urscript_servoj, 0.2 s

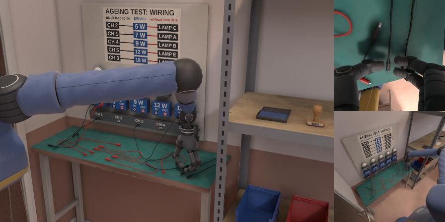R joints 109 62 -132 94 -70 9 -129, 685 -598 21, -11 -1 -99, -37 -93 5, 19, tips 0 -22 158, 15 19 159, -15 20 160. Torso joints 686. Base. Camera -706 -1167 817, 86 41 -32, 43 -90 0
servoj([1.8968, 1.0858, -2.2973, 1.6400, -1.2225, 0.1611, -2.2449])
rq_move(224)
set_thumb([0.000, -0.022, 0.158])
set_index([0.015, 0.019, 0.159])
set_middle([-0.015, 0.020, 0.160])
set_torso([0.686])
set_base([0.000, 0.000, 0.0000])

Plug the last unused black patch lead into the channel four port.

servoj([1.8319, 1.0951, -2.2328, 1.6291, -1.2275, 0.1195, -2.2513])
rq_move(222)
set_index([0.015, 0.021, 0.160])
set_middle([-0.015, 0.021, 0.160])
set_torso([0.688])
set_base([0.000, 0.000, -0.0005])
